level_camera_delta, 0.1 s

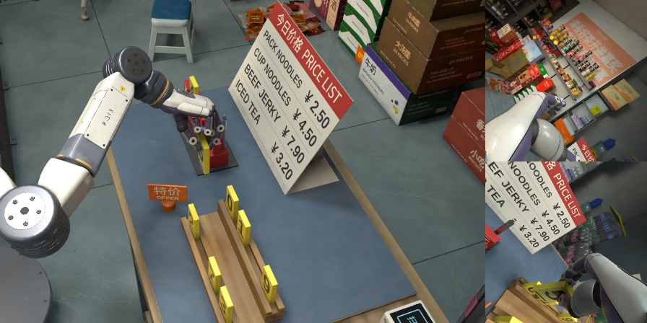R -38 813 788, 24 91 -33, 93 -12 35, 7, tips 15 36 124, 23 57 125, 7 58 125, -10 42 56, -22 41 51. L -399 683 1215, 98 -12 -14, -14 5 -99, 96, tips 15 12 123, 21 -106 124, 4 -106 125, -13 -107 122, -28 -104 102. Camera 1069, 4 74 67, 100 -5 0

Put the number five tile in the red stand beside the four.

R497501557499499500493t502521492i498490496m499491495r500500500l501500500 L500500500500500500500
